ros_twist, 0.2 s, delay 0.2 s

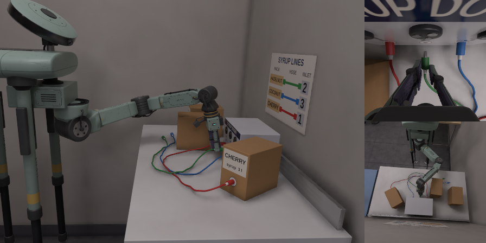R 844 43 63, 23 0 -97, -2 -100 0, 17. Base. Camera 542 -1194 500, 11 96 -25, 99 -10 5

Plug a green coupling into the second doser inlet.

twist: {linear: {x: 0.031, y: 0.001, z: 0.004}, angular: {x: 0.00, y: 0.00, z: 0.00}}
gripper: {position: 0.000}
cmd_vel: {linear: {x: 0.000, y: 0.000}, angular: {z: 0.00}}
